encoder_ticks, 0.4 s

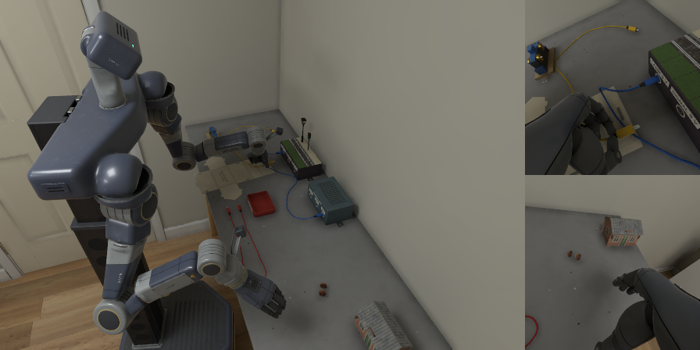R joints -67 -26 81 127 26 -85 32, 378 -283 125, 3 27 -96, 90 -42 -9, 96, tips 15 -12 123, 21 106 124, 4 106 125, -13 107 122, -28 104 102. L joints 65 23 -65 94 -8 -100 113, 438 390 30, 31 -9 -95, 33 -92 20, 0, tips 17 -38 107, 20 -52 108, 6 -45 63, -10 -43 56, -22 -42 51. Torso joints 637. Base. Camera 355 -824 1020, 4 76 -65, 100 -7 -1
1290,1753,2968,3496,2349,1084,2413,96,15,-12,123,21,106,124,4,106,125,-13,107,122,-28,104,102,2792,2315,1313,3115,1962,907,3329,0,17,-38,107,20,-52,108,6,-45,63,-10,-43,56,-22,-42,51,637,0,0,2048

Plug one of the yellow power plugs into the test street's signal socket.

1286,1754,2971,3494,2348,1084,2414,96,15,-12,123,21,106,124,4,106,125,-13,107,122,-28,104,102,2714,2386,1362,3035,2034,875,3337,0,19,-49,101,21,-43,102,6,-45,62,-11,-42,56,-22,-42,51,637,0,0,2048
